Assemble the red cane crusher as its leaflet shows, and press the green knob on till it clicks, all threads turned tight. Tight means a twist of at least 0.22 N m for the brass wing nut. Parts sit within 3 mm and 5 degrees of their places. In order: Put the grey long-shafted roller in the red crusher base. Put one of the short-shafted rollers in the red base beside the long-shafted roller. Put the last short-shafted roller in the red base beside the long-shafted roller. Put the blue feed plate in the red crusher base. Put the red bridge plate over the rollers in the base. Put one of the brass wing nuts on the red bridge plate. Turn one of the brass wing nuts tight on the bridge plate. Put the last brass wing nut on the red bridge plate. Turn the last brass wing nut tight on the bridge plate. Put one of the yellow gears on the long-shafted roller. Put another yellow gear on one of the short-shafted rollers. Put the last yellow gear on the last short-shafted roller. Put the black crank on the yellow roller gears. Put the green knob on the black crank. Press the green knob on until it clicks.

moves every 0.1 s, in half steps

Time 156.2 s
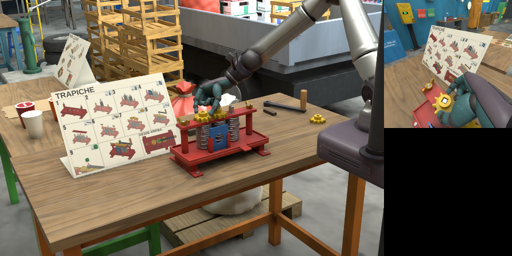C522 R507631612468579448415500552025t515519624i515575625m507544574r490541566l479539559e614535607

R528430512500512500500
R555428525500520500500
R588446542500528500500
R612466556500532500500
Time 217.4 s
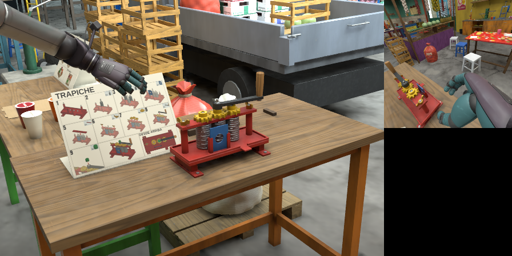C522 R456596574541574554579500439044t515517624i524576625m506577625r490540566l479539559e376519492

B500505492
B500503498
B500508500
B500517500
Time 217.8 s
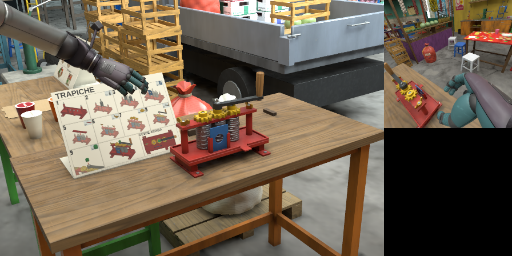C522 R457596574542574553578500438044t515517624i524576625m506577625r490540566l479539559e375519494

B500527500
B500537500
B500545500
B500552500
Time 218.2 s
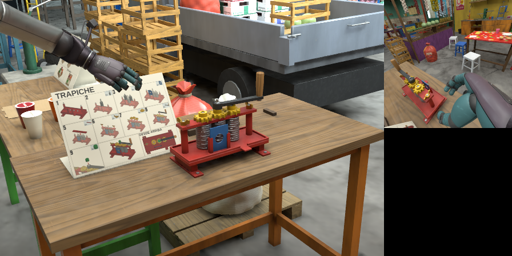C522 R451596584542574553578500438044t515517624i524576625m506577625r490540566l479539559e368519506

B500557500
B500563500
B500567500
B500570500
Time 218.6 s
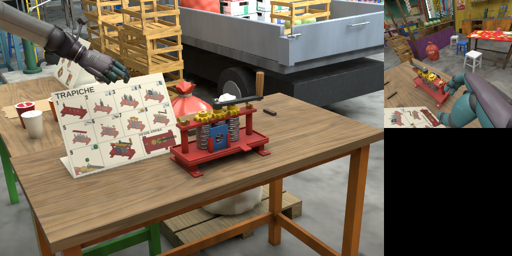C522 R439596605542574553578500438044t515517624i524576625m506577625r490540566l479539559e356519528

B500571500
B500571500
B500570500
B500568500
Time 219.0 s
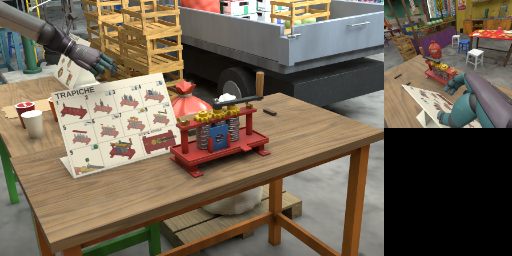C522 R423596634542574553578500438044t515517624i524576625m506577625r490540566l479539559e342519554

B500565501
B500560501
B500553500
B500546500
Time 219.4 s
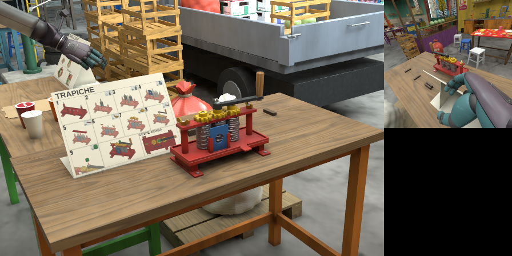C522 R412596655542574553578500438044t515517624i524576625m506577625r490540566l479539559e329519576

B500539500
B500531500
B500522500
B500512500
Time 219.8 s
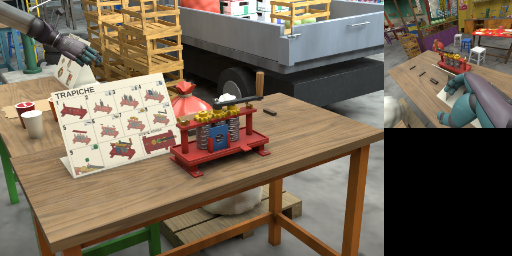C522 R404596668542574553578500438044t515517624i524576625m506577625r490540566l479539559e322519587

hold
hold
hold
hold
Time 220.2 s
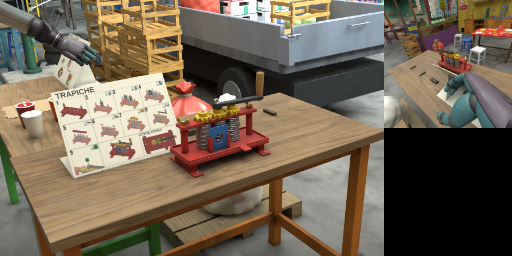C522 R404596669542574553578500438044t515517624i524576625m506577625r490540566l479539559e322519588

hold
hold
hold
hold
Ri500502501m500499500
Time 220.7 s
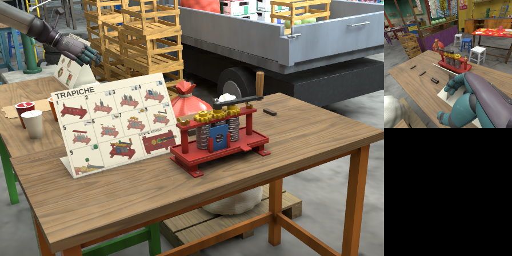C522 R403596669542574553578500438044t515517624i524576625m506577625r490540566l479539559e322519588

Rt500494501i499508502m499492497
Rt500484501i496518501m499478482
Rt500476500i495524499m500470463
Rt500477498i494520497m501478459
